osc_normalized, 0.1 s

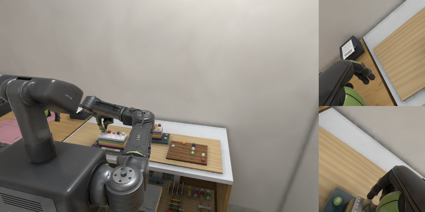R 529 130 968, 0 0 -100, 100 -7 0, 4, tips 15 33 125, 16 61 126, 6 44 70, -10 40 63, -21 39 57. L 444 393 1012, 0 0 -100, -100 1 0, 69, tips 15 -5 124, 23 -89 125, 6 -88 125, -10 -40 66, -22 -39 60. Base. Camera -303 -392 1536, 88 22 -42, 24 -97 1

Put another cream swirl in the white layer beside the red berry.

[0.001, 0.000, -0.011, 0.000, 0.000, 0.000, 0.99, 0.000, 0.000, 0.000, 0.000, 0.000, 0.000, 0.000, 0.000, 0.000, 0.000, 0.000, 0.000, 0.000, 0.000, 0.000, 0.000, 0.000, 0.000, 0.000, 0.000, 0.000, -0.44, 0.000, 0.000, 0.000, 0.000, 0.000, 0.000, 0.000, 0.000, 0.000, 0.000, 0.000, 0.000, 0.000, 0.000, 0.000, 0.000, 0.000, 0.000]
